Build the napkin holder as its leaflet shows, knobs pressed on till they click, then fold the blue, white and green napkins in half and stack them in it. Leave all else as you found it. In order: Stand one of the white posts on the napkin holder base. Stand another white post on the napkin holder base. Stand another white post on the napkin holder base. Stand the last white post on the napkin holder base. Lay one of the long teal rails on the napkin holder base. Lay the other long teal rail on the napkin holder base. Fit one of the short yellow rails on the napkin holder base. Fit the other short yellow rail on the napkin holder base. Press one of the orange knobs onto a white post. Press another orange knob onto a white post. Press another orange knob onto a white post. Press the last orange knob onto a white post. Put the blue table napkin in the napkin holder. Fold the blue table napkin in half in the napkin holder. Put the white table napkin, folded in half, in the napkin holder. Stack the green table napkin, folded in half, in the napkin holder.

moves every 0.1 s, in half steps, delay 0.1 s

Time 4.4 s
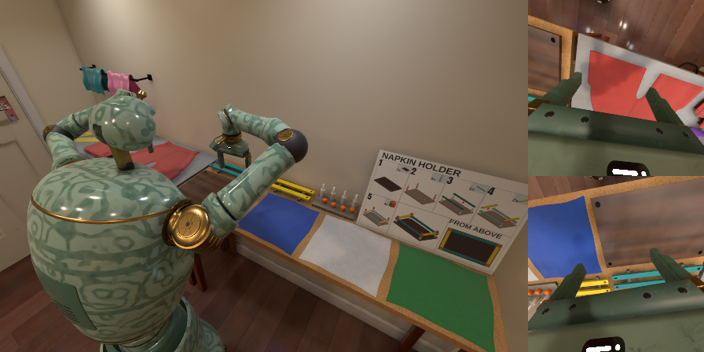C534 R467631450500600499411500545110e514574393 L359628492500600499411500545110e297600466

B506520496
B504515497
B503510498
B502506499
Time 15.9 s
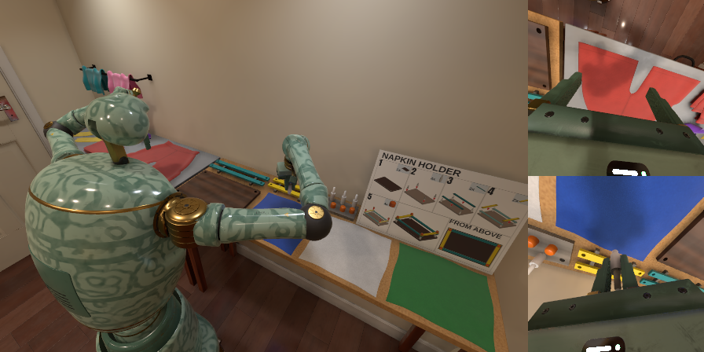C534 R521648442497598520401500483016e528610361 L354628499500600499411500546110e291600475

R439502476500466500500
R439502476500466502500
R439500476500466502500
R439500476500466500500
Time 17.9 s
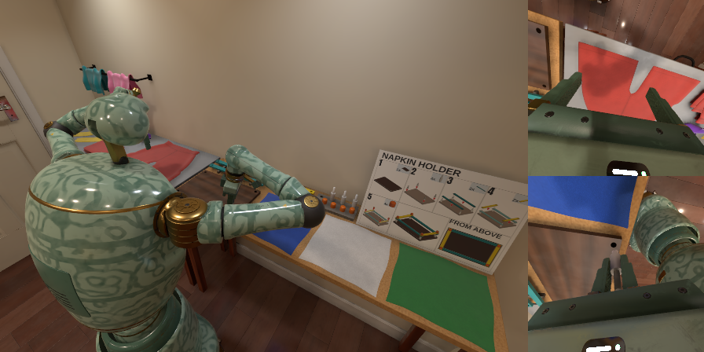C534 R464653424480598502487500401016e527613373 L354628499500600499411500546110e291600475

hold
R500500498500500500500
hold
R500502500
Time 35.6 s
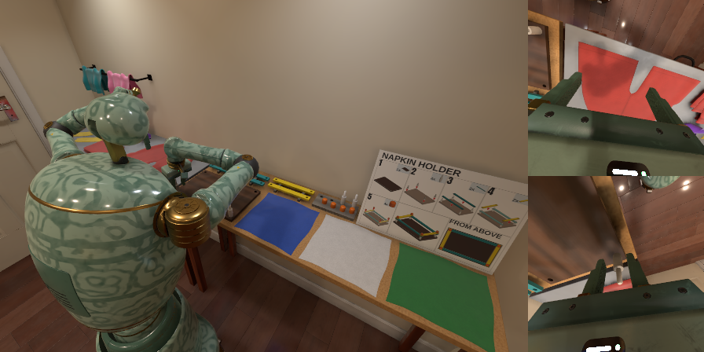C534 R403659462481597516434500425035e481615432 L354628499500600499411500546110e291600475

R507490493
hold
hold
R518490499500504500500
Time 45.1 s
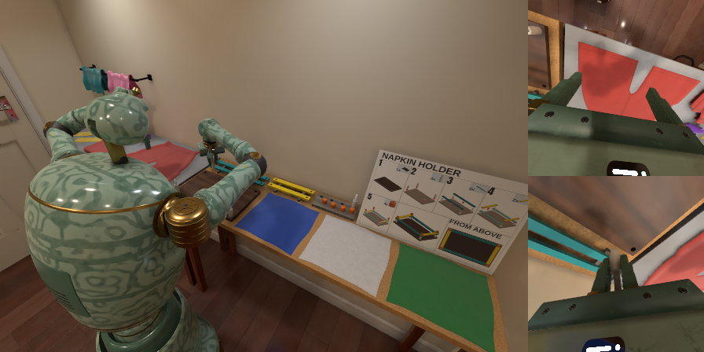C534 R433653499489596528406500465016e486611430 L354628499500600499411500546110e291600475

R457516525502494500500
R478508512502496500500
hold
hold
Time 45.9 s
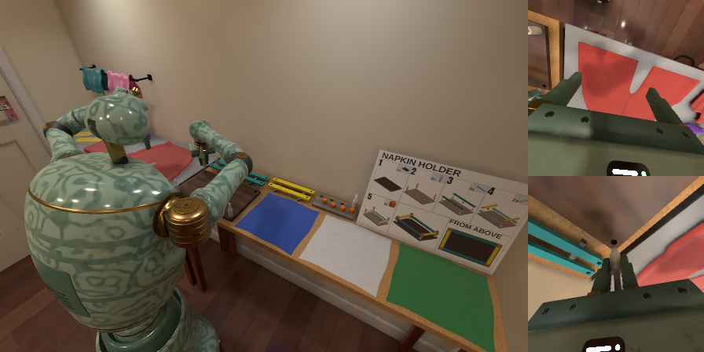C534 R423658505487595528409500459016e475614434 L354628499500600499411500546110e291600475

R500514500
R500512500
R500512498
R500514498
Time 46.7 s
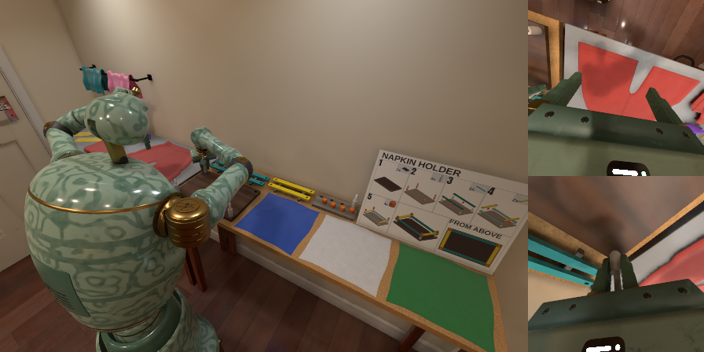C534 R423665505487595528409500459016e476619434 L354628499500600499411500546110e291600475

R500508498
hold
hold
R500504498498500500519
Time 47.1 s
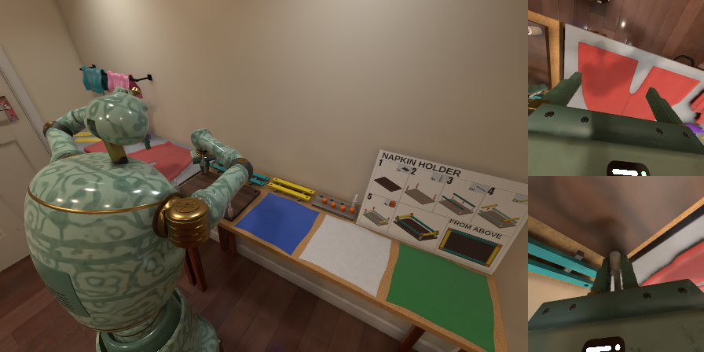C534 R423666505487595529409500459016e476620433 L354628499500600499411500546110e291600475

R500500498
R500496500
R500490498
R504482487
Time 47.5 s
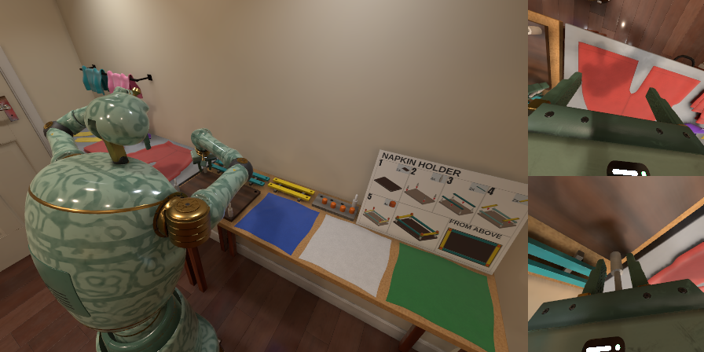C534 R423666505487595528409500459035e475619434 L354628499500600499411500546110e291600475

R510470477
R516456464
R517450458
R511466471
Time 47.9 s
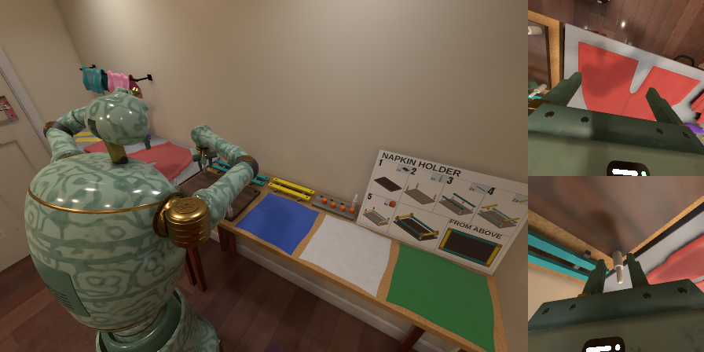C534 R425660500488595528409500459035e481616432 L354628499500600499411500546110e291600475

hold
hold
hold
R516492489500506500500
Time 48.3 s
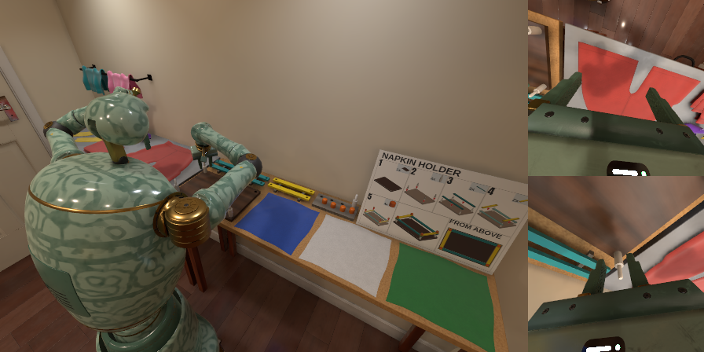C534 R426656497487595528409500459035e484613431 L354628499500600499411500546110e291600475

R535484475502512500500
R557476463504518501500
R570472455504524501500
R577476452502528502500
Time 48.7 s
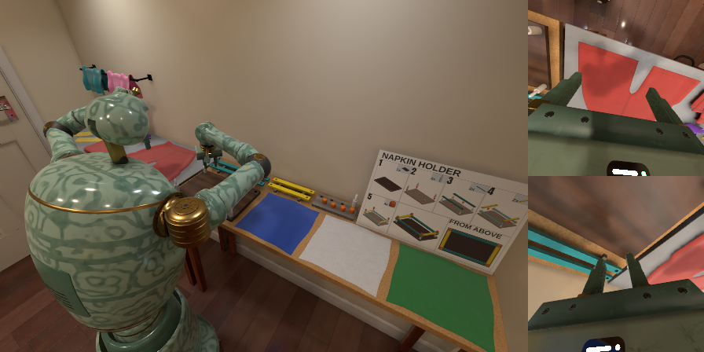C534 R436652491490594532405501469035e492611426 L354628499500600499411500546110e291600475

R579482452502528502500
R583490453502528498500
R585494453505528497500e557494441
R585496455505530497500e553498438
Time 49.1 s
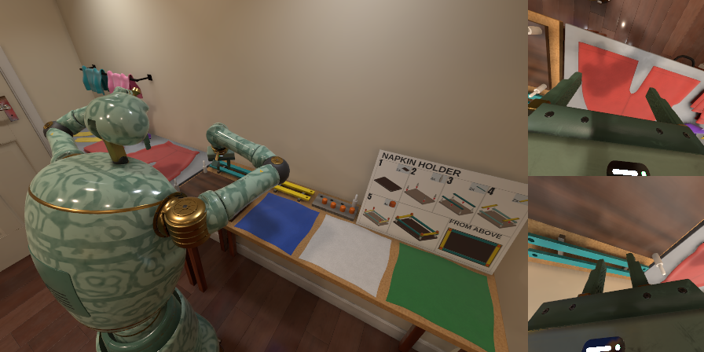C534 R453649481497593536400501490035e506607414 L354628499500600499411500546110e291600475

R587498456504532499500
R587498456504530499500
R588496456505530497500
R590496456505532497500
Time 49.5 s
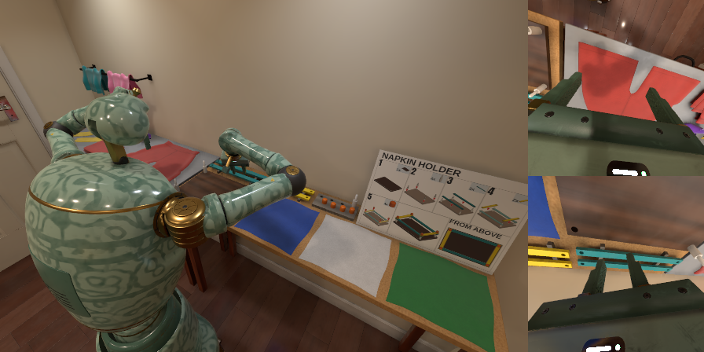C534 R472648471507592539401502513035e517606400 L354628499500600499411500546110e291600475

R590498458503530496500
R590498458503530496500
R590498458505530497500
R592496461507530497500
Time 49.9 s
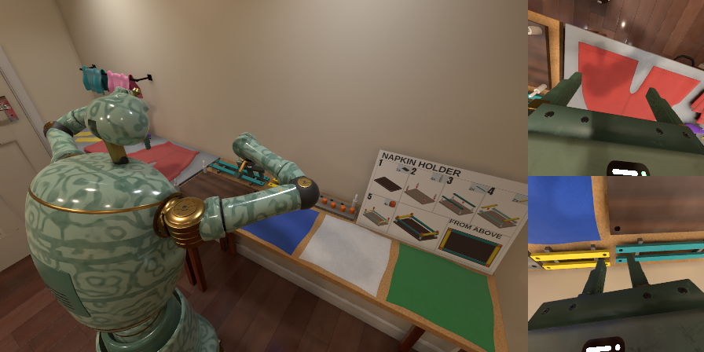C534 R492648462518590539407503536035e524606384 L354628499500600499411500546110e291600475

R590498460505530497500
R590498460505532497500
R591498463505532497500
R591496465505530497500
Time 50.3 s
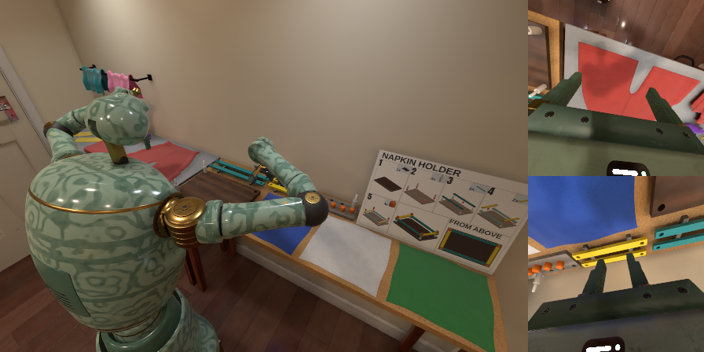C534 R513648453529588538418503557035e527607369 L354628499500600499411500546110e291600475

R589498464507530497500
R589498464507530497500
R589498464505530497500
R589498466505530497500
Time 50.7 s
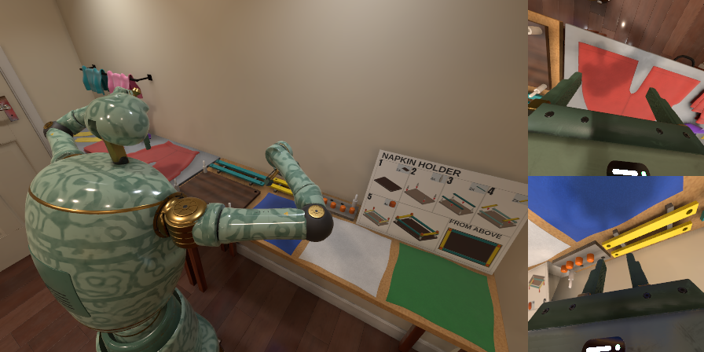C534 R533647445539586533433501574035e528608358 L354628499500600499411500546110e291600475

R587498468505530497500
R588498470505526497500
R587502474505524495500
R589508478503522494500
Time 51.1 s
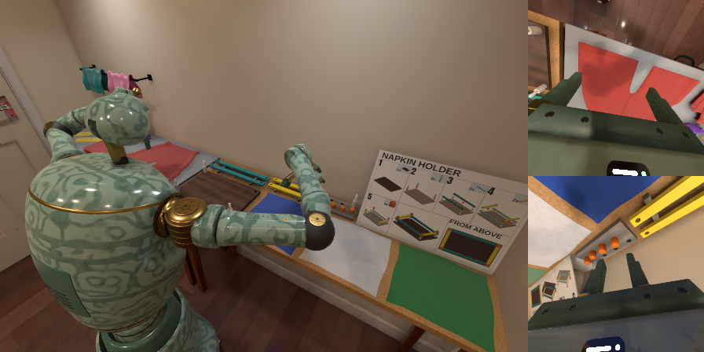C534 R553647439547584527451500587035e527609352 L354628499500600499411500546110e291600475

R592512485503520494500
R593516491503520494500
R590518495501520494500
R574514496501516494500e502500525
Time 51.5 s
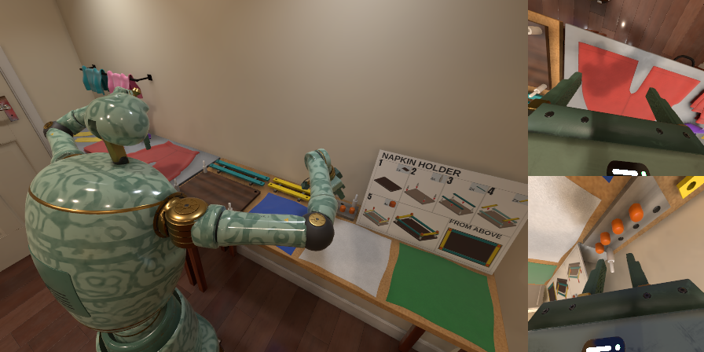C534 R571650436553582521464500593035e528611353 L354628499500600499411500546110e291600475

R551510498503510494500
R524502500503506496500
R506500501
hold
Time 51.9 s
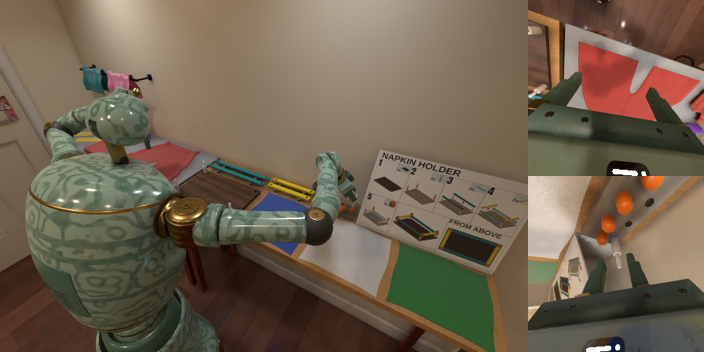C534 R583653435557580516473500596035e528611358 L354628499500600499411500546110e291600475

hold
R504506501
R510514504
R517524507
R521532508500500500497
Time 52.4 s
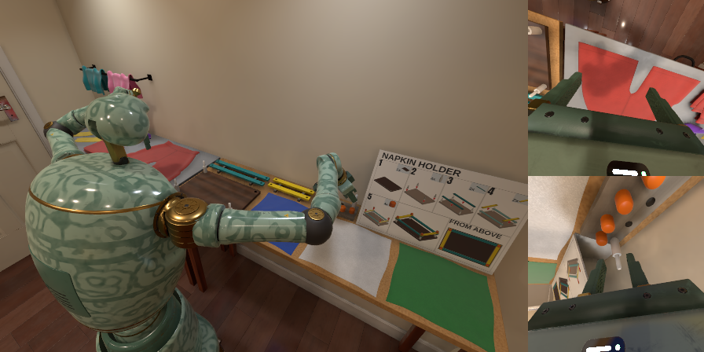C534 R584654435558580517473500596035e528612358 L354628499500600499411500546110e291600475

R523534508
R525532506
R519526505
R514516502
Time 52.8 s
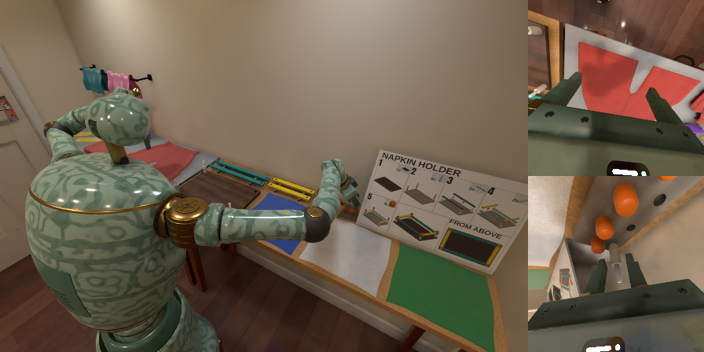C534 R590662437557580516473500596032e528614363 L354628499500600499411500546110e291600475

R508508501
hold
hold
R498498498500500500467
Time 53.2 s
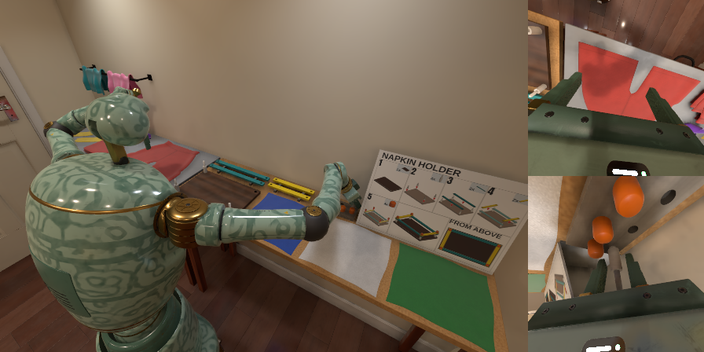C534 R592665438558580516473500596032e528615364 L354628499500600499411500546110e291600475

hold
hold
R500498500
hold
hold
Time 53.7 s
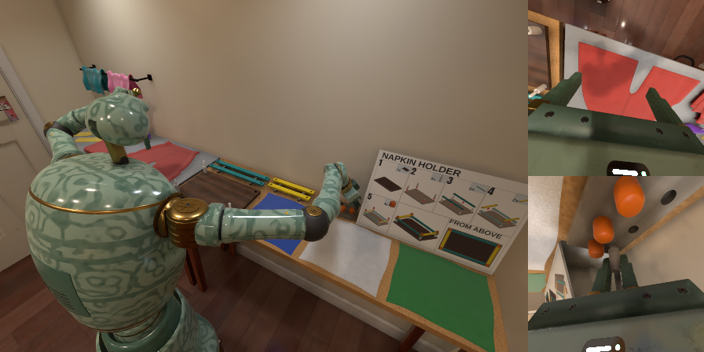C534 R592665438558580516473500596016e528615364 L354628499500600499411500546110e291600475

hold
R498480500
R496458499
R482438497
R464432496500498500500
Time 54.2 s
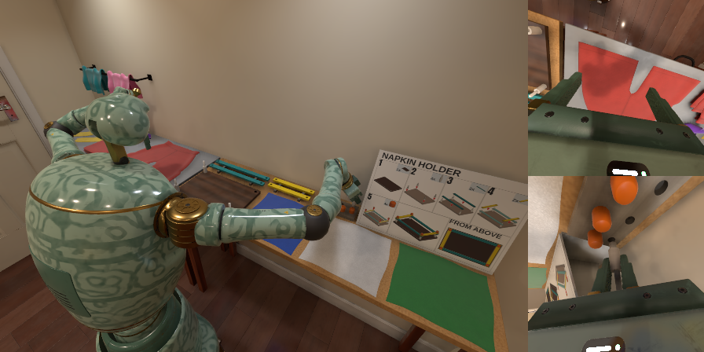C534 R591659438558580517473500596016e528614364 L354628499500600499411500546110e291600475

R444452495500492500500
R430476496500486500500
R417492498498484500500
R409496501498482502500
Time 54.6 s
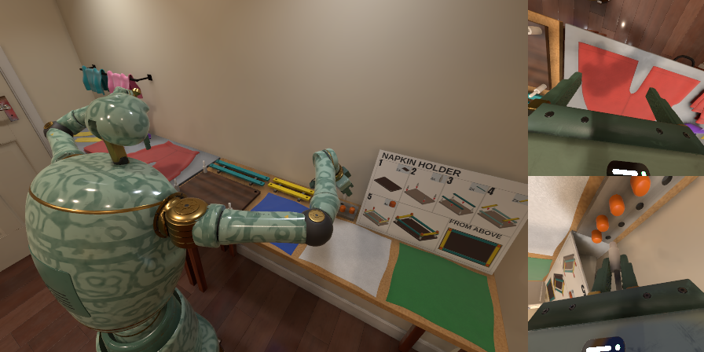C534 R578650437557579521465500594016e528611357 L354628499500600499411500546110e291600475

R406498506500482502500e498492477
R407500511500482502500e498492486
R410502515500480502500e499498494
R414504520498480500500e501500506
